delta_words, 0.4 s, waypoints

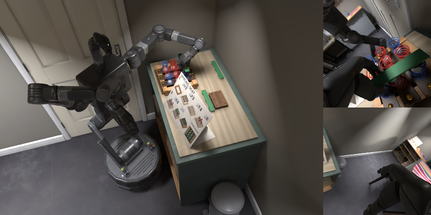R -258 1143 783, 0 100 0, 75 0 -66, 96, tips 15 -12 123, 21 106 124, 4 106 125, -13 107 122, -28 104 102. L 64 1433 1510, -1 100 3, 97 0 24, 27, tips 15 -26 124, 24 -68 125, 6 -68 125, -10 -42 56, -22 -41 51. Base. Camera 1607, -6 79 61, 100 8 0

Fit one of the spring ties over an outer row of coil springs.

R right 0 tipaway 0 L down 1 away 1 tipaway 1 cw 1 close 15t502481494i499510497m500509497r500500500l500500501 B500500500
